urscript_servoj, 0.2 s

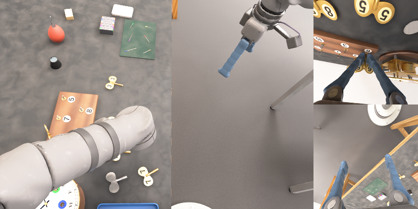R joints 91 35 -87 93 128 -114 71, 562 -162 190, 0 0 -100, -41 91 0, 124. L joints 94 40 -128 110 -161 109 -64, 511 359 39, 25 61 -75, -94 35 -4, 6. Camera 275 297 702, 39 -29 -87, -40 -91 13
servoj([1.5829, 0.6111, -1.5253, 1.6150, 2.2365, -1.9852, 1.2306]) # right
rq_move(0) # right
servoj([1.6400, 0.6992, -2.2308, 1.9265, -2.8078, 1.9083, -1.1251]) # left
rq_move(243) # left

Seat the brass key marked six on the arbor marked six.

servoj([1.6385, 0.7023, -2.2272, 1.9243, -2.8009, 1.9019, -1.1288]) # left
rq_move(213) # left
